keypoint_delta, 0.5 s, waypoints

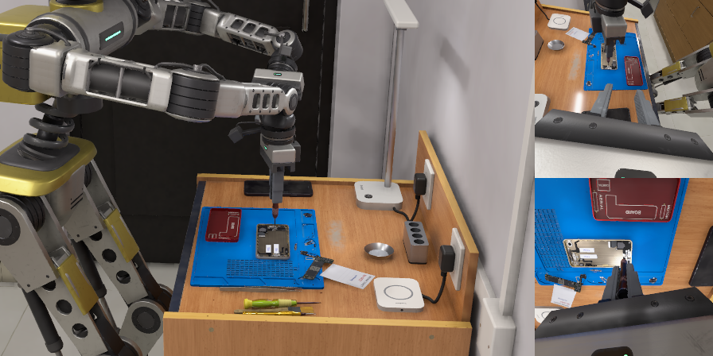R 38 740 1691, 0 100 0, -23 0 97, 11. L 22 641 1889, -19 60 -78, -97 0 24, 40. Base. Camera 825, 1 38 92, 100 -3 0

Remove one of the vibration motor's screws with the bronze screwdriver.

R500499501498499510503499488 L500501501499499500499499500
